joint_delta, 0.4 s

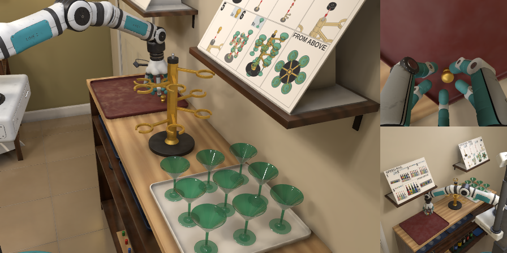R joints -38 69 46 -2 61 29, 649 453 922, 6 1 -100, 98 17 6, 42, tips 0 -29 147, 27 -9 146, 17 23 146, -17 24 146, -28 -9 146. Torso joints 758. Base. Camera 417 -1045 1587, 21 85 -49, 97 -23 4

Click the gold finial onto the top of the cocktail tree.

R505534440501524493499i500500500m500500500r500501500l499501500 B500500500
